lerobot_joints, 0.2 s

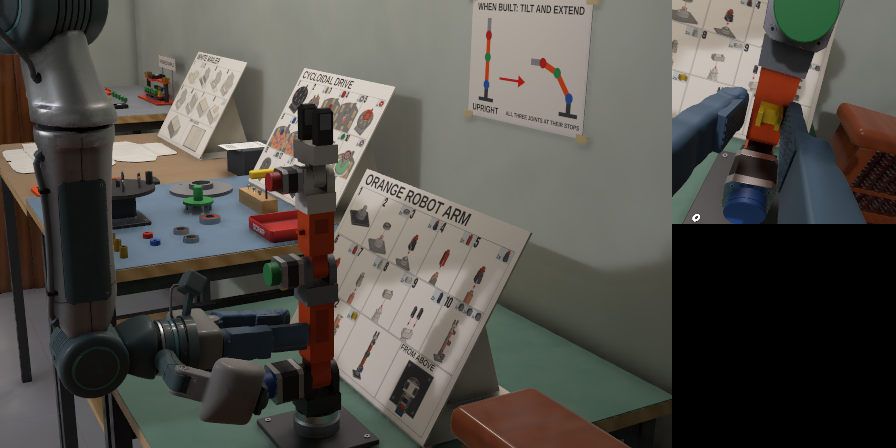R joints 57 81 100 124 85 -1, 521 -371 150, 100 -1 -10, -1 -100 -1, 32. Torso joints 300. Base. Camera 122 -1259 567, 44 86 -27, 89 -45 0
{"j1.pos": 56.5, "j2.pos": 80.9, "j3.pos": 100.1, "j4.pos": 123.9, "j5.pos": 85.2, "j6.pos": -0.7, "grip.pos": 35, "t1.pos": 299.5, "forward.pos": 0.0, "left.pos": 0.0, "turn_left.pos": 0.0}

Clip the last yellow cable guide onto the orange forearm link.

{"j1.pos": 58.8, "j2.pos": 80.7, "j3.pos": 101.2, "j4.pos": 121.3, "j5.pos": 85.8, "j6.pos": -2.1, "grip.pos": 35, "t1.pos": 299.5, "forward.pos": 0.1, "left.pos": 0.0, "turn_left.pos": 0.0}
